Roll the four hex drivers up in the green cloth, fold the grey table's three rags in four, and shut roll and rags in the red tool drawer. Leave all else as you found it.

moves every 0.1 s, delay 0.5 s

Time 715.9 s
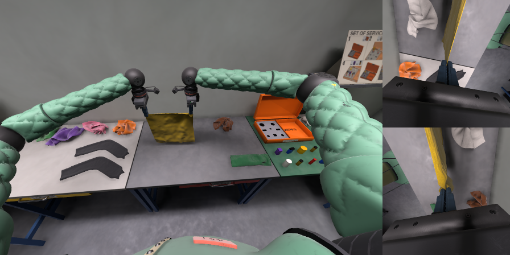C544 R496613403500600500492500600002e614552363 L432613397501600499508499400002e338575313 E495544

R489498498 L489498498e498497498
R496498499 L496498499
hold
hold
L501499498
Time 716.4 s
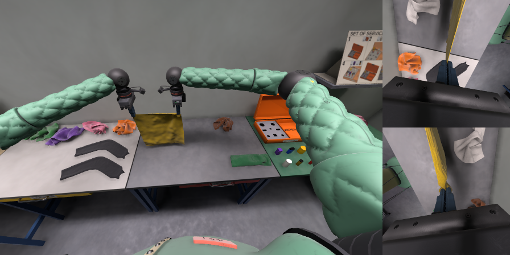C544 R479612402500600500492500600002e601552368 L415612396501600499508499400002e330572303 E495544

hold
hold
R502499499 L502498499
R503499499 L503498499
hold
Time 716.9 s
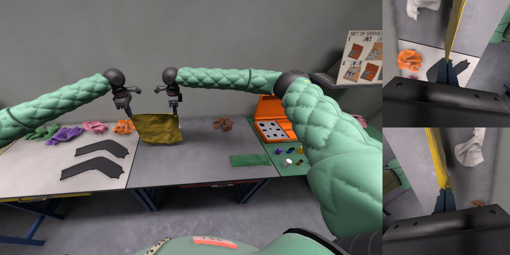C544 R477612402500600500492500600002e599552368 L413612396500600499508499400002e329571302 E495544

hold
hold
hold
hold
hold
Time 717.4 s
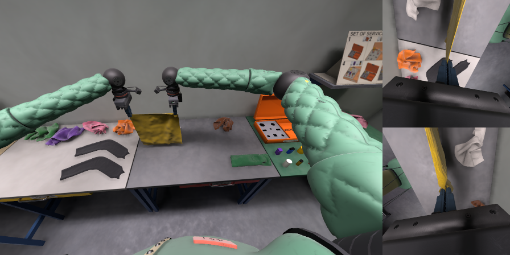C544 R477612402500600500492500600002e600552368 L413612396500600499508499400002e329571302 E495544

hold
hold
hold
hold
hold
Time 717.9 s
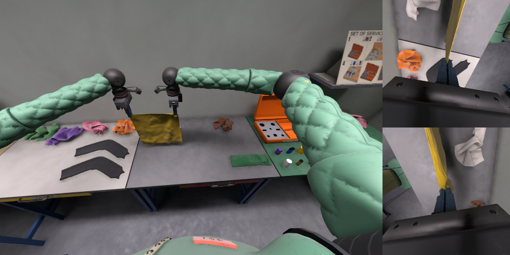C544 R477612402500600500492500600002e600552368 L413612396500600499508499400002e329571302 E495544

hold
hold
R502501497 L501500498
R502503496501500500500 L502503496501500500500
R502508493502500500500 L502508493502500500500
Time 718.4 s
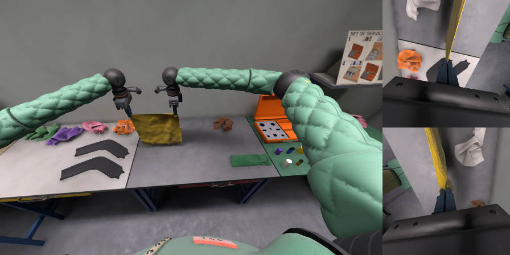C544 R477612402500600500492500600002e600552368 L413612396500600499508499400002e329571302 E495544

R502512490502500500500 L502512490502500500500
R502516487503500500500 L502516487503500500500
R502518486503500500500e499509500 L502518485503500501500
R503519484503500501500 L502518484504500501500
R503517483503501501500 L503517483503501500500
R503516482504500500500 L503516482503500500500
R502516481504500500500 L502516481503500500500
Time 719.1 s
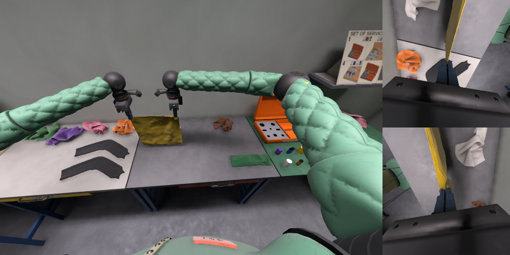C544 R477616399500600502492498600002e601555368 L413616393500600502508502400002e328573299 E495544

R502515481503500500500 L502515481504500500500
R503515480503500501500 L502514481504500501500
R503515480503500501500 L503514480504500501500e496503489
R503515480503500500500 L503514480503500500500
R503514480504500500500 L503514480503500500500
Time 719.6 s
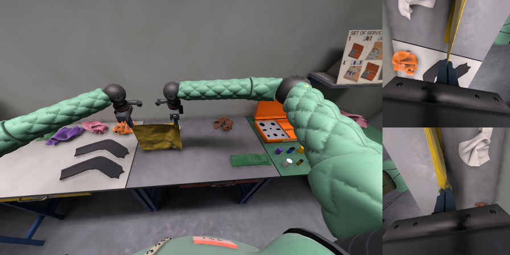C544 R478626391499600509492491599002e603558367 L414625385500600507508507401002e324576291 E495544

R503515480 L503515480503500500500
R503515479502500500500 L503515479
R503515478 L502515478
R503516475500500500500 L503516476
R503516475499500500500e498512499 L503516475499500500500
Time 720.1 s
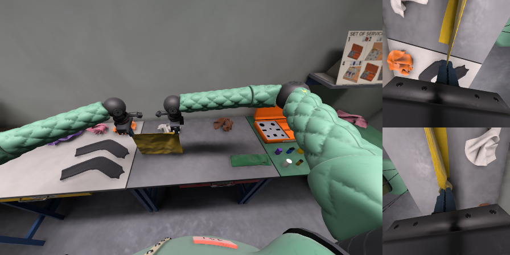C544 R479635381499599514492486599002e605563366 L415635376499599514508514401002e320578284 E495544

R503517474e498513499 L503517474
R503515476499500500500e497512499 L503515476499500500500
R503515479 L503515479499500500500
R503515483498500500500 L502514483498501500500
R502515489496500500500 L501514489496501500500
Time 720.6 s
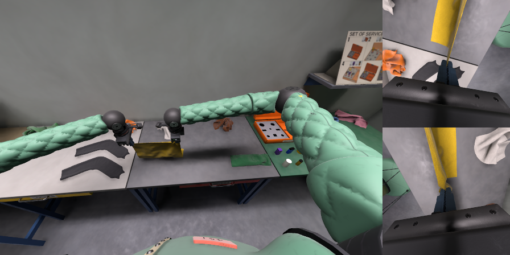C544 R480643370499599516492483598002e605569366 L416643365499599516508516402002e318580277 E495544

R501514495494500500500 L501513495495500500500
R501512501492500499500 L501512501492500500500
R501511505490500499500 L501511505490500500500
R500510509489500499500 L501510509489500499500
R500509511489500500500 L500509511489500499500
